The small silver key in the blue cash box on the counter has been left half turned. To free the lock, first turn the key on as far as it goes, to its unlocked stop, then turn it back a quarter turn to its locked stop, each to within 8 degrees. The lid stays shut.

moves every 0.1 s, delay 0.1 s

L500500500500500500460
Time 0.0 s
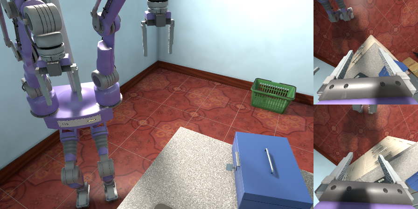C534 R429596398500600500596500526080e375581464 L500577448500600500596500527080e443565507

L503503493501503497460
L508509482503507492460
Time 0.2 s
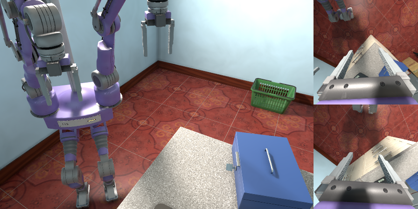C534 R429596398500600500596500526080e375581464 L501578447502600500597498525069e443565507

L515517468506512487460
L520526455509516483462
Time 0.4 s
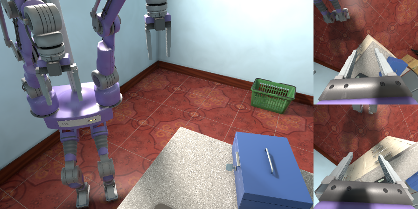C534 R428596398500600500596500526080e375581464 L504581441511599504598489517040e444566504

L523532449509518480500
L523535448509518480500
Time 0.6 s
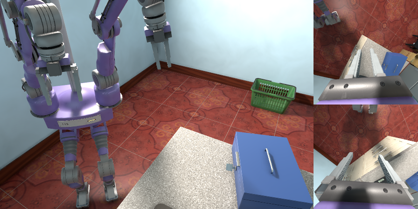C534 R429596397500600500596500526080e375581464 L509588430525596509597474503016e444567500

L523536450508518481500
L523537451508518482500
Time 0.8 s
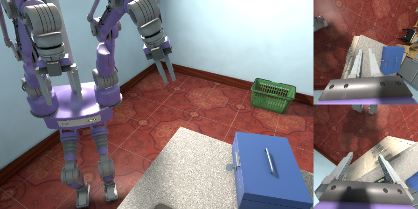C534 R428596398500600500596500526080e375581464 L513595419540591511591461488016e443569497

L524539452508517482500
L524540453508517481500
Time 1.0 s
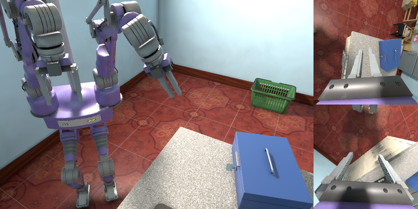C534 R429596398500600500596500526080e375581464 L519604409553584510583451474016e443571493

L524540454508518481500
L525540456508519480500
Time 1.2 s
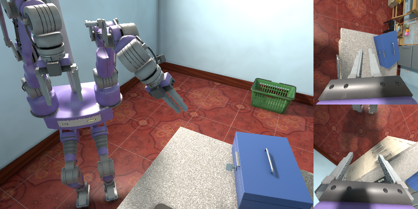C534 R428596398500600500596500526080e375581464 L524612399565575508571442461016e443573489

L528541457509520479500
L530542459510520478500
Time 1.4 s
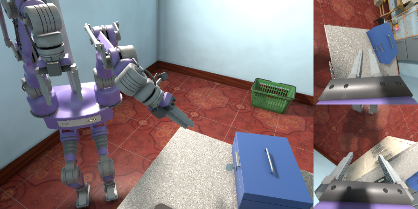C534 R428596398500600500596500526080e375581464 L530621390577564502555435447016e444576485

L528537466510520479500
L524529475509518481500
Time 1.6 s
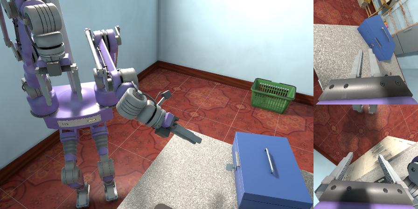C534 R429596397500600500596500526080e375581464 L536630382586551495536433435016e445579481

L520519485506515485500
L515513491504511489500
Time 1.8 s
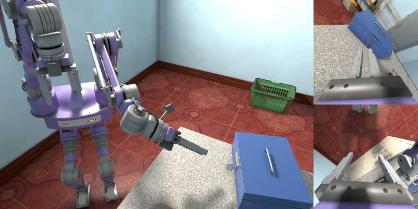C534 R429596398500600500596500526080e375581464 L540634378590541487520433429016e446581480

L509507496503507493500
hold
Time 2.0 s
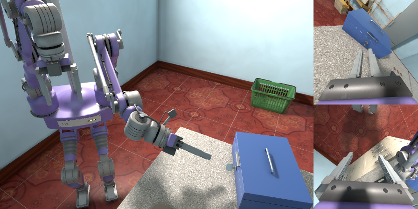C534 R429596398500600500596500526080e375581464 L542636377592536482512434426016e447581479

L501500500
hold
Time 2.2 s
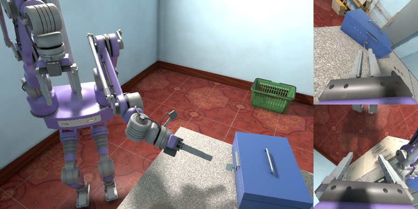C534 R429596398500600500596500526080e375581464 L543636377592536482512434426016e447581479

hold
L508505499500500498500
L519512497499500494500
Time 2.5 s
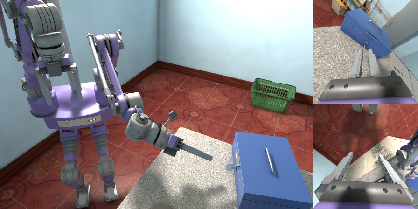C534 R429596398500600500596500526080e375581464 L543636377592536482511434426016e448582479

L526515495498499492500
L526513494498499492500
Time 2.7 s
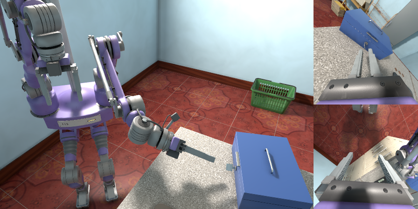C534 R428596398500600500596500526080e375581464 L548639376594531482508433426016e450586476

L523509496499500493500
L520506497499500494500
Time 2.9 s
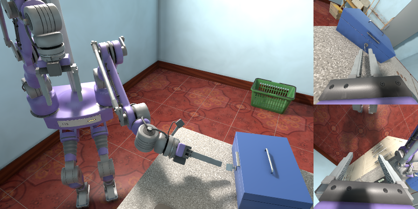C534 R429596397500600500596500526080e375581464 L554642375595524483504431427016e453590473

L516504497499500495500
L513503497
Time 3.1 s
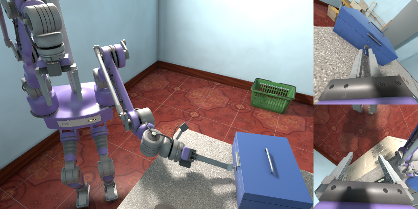C534 R429596398500600500596500526080e375581464 L557643375596521482502431428016e454592472

L508502499
hold
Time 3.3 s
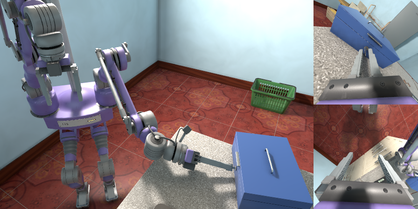C534 R429596398500600500596500526080e375581464 L560643374596520482501431428016e455594471

L500500500
hold
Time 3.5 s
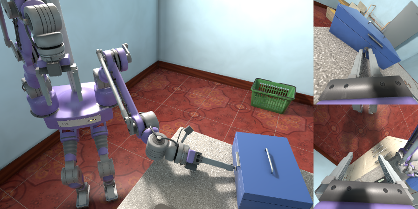C534 R429596398500600500596500526080e375581464 L560643374596520482501431428016e455594471

L500500500500500500496
L500500500
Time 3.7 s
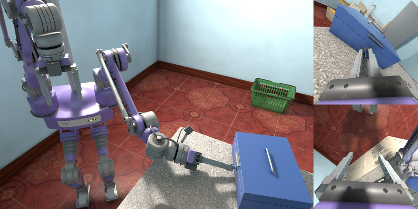C534 R429596398500600500596500526080e375581464 L560643374596520482501431428014e455594471

L500500500500500499496
L500500500500500500497
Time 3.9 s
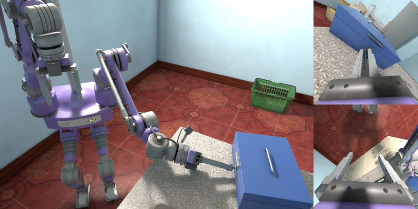C534 R429596398500600500596500526080e375581464 L560643374597519482501431428010e456594471

L500500500500500500497
hold
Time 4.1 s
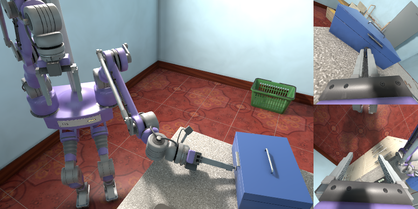C534 R429596398500600500596500526080e375581464 L560643374597519482501431428005e455594471

L500500500500500500497
hold
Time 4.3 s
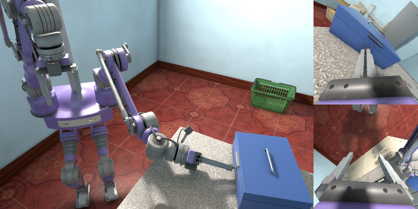C534 R429596398500600500596500526080e375581464 L560643374597519482500431428004e455594471

hold
L500500500492497502506
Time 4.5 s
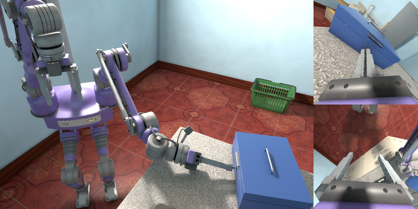C534 R429596398500600500596500526080e375581464 L560643374597518481499430428004e455594471

L500500501481495505500
L500500501469492507500
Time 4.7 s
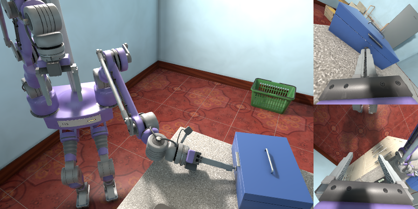C534 R429596397500600500596500526080e375581464 L560643374596518481504419442004e455594471

L500500501462491508500
L500500501462491508500
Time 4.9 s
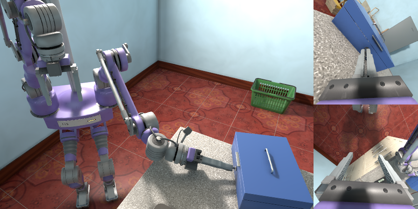C534 R429596398500600500596500526080e375581464 L560643374597518482510409461005e456594471

L500500501466493508500
L500500501474494506506
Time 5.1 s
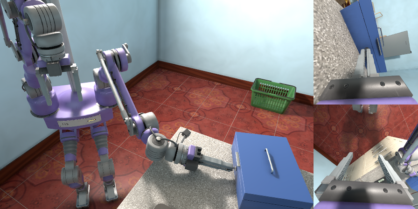C534 R429596398500600500596500526080e375581464 L560643374597518482516402485005e455594471

L500500501482495504500
L500500500490497503500
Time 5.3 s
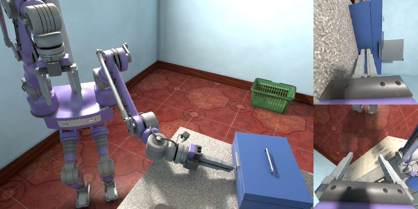C534 R429596398500600500596500526080e375581464 L560643374597518483519402501006e455594471

L500500500495499502500
hold
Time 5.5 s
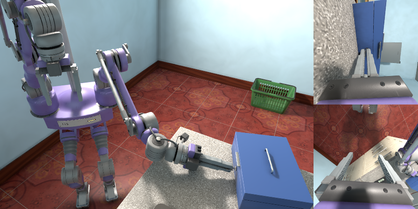C534 R429596398500600500596500526080e375581464 L560643374597518482519402503006e455594471

hold
L500500500513502499500
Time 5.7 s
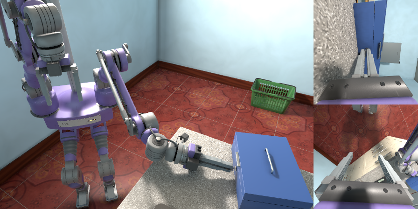C534 R429596398500600500596500526080e375581464 L560643374597518482519402503006e455594471

L500500500527505496500
L500500500539508494500
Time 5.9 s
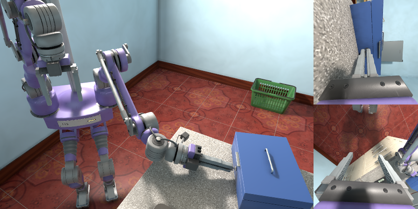C534 R429596398500600500596500526080e375581464 L560643374597519483516403485005e455594471

L500500500547510492500
L501500500550510491500
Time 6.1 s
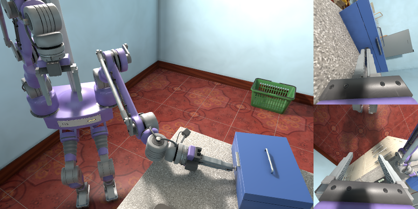C534 R428596398500600500596500526080e375581464 L560643374597519483508412453005e455594471

L501500500551510491500
L501500500551510492500
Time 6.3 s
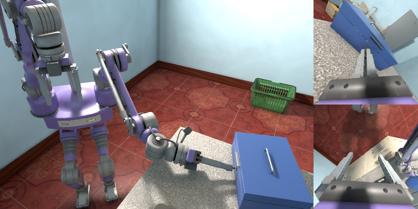C534 R428596398500600500596500526080e375581464 L560643374597518482499435424004e455594471

L501500501549509492506
L501500501542508492500
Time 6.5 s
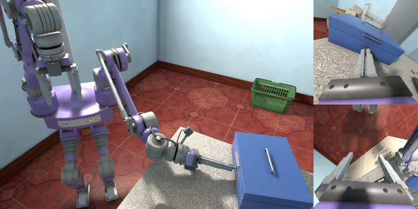C534 R428596398500600500596500526080e375581464 L560643374597519482490466407003e455594471

L501501501535506494506
L501501501525504496500
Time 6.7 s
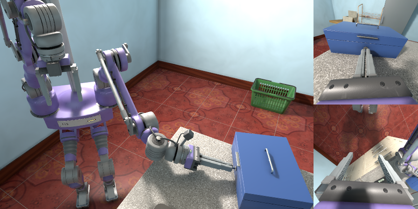C534 R428596398500600500596500526080e375581464 L560643374597519482483491402002e455594471

L501501501516503497506
L501501500508502499500
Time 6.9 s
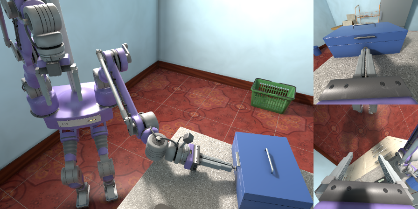C534 R428596398500600500596500526080e375581464 L560643374597519482481504402003e455594471

hold
L501501500501500500500
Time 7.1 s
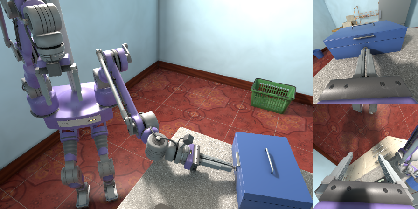C534 R428596398500600500596500526080e375581464 L560643374597519483481506402003e455594471

hold
L501501500501500500521
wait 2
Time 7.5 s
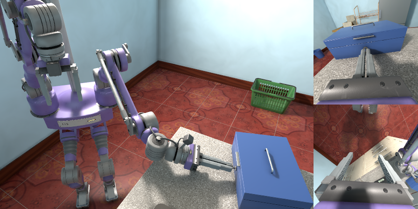C534 R428596398500600500596500526080e375581464 L560643374597519483481506402007e455594471

hold
hold
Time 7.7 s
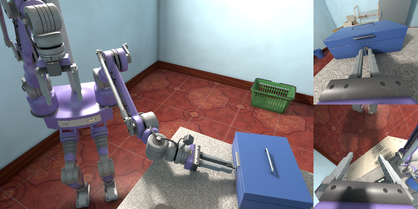C534 R429596398500600500596500526080e375581464 L560643374597519483481507402024e456594471

L499499500
L498499500
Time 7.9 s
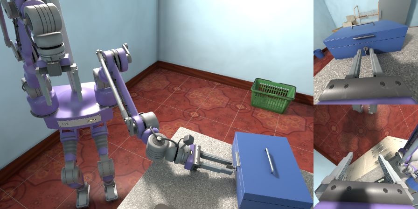C534 R429596398500600500596500526080e375581464 L560643374597519483481507402024e456594471

L491498502
L482496503
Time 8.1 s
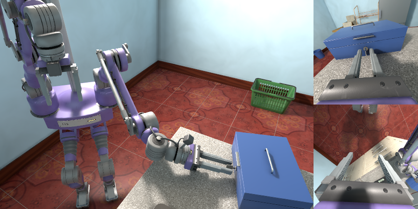C534 R429596398500600500596500526080e375581464 L559643374597519483481507402024e455593471

L469492505
L460488507
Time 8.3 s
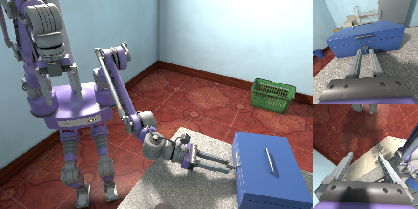C534 R429596398500600500596500526080e375581464 L553641375597519483481507402024e452590473

L455484509
L456481509
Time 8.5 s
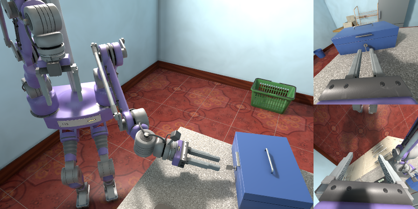C534 R429596398500600500596500526080e375581464 L546639377597519483481507402024e448585476

L464482507
L475486504
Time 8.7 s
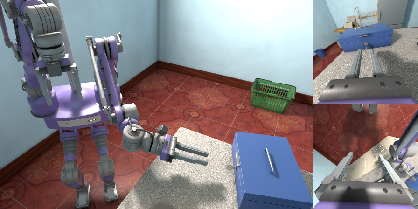C534 R429596398500600500596500526080e375581464 L536635378597519482481507402024e444581479

L488492502
L496497501
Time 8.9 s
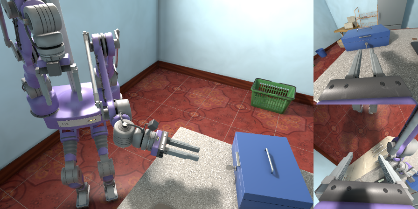C534 R428596398500600500596500526080e375581464 L532632379597519483481507402024e443579481

hold
hold
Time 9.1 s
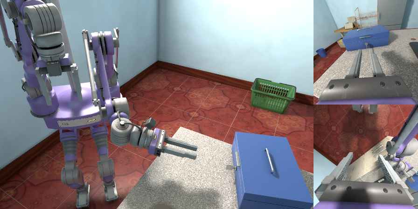C534 R429596398500600500596500526080e375581464 L531632379597519483481507402024e443579481

hold
hold
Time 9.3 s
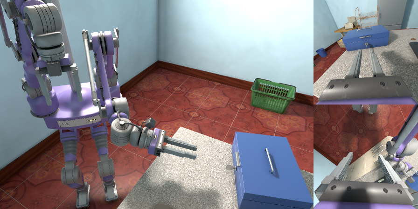C534 R428596398500600500596500526080e375581464 L531632379597519483481507402024e443579481

hold
hold
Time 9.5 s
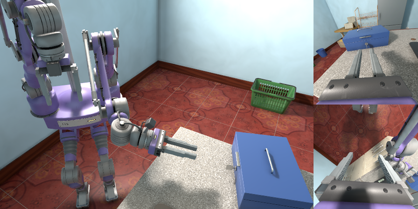C534 R429596398500600500596500526080e375581464 L531632379597519483481507402024e443579481

hold
hold
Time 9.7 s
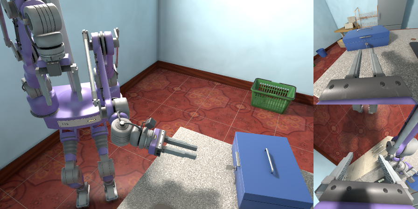C534 R429596398500600500596500526080e375581464 L532632379597519483481507402024e443579481

done
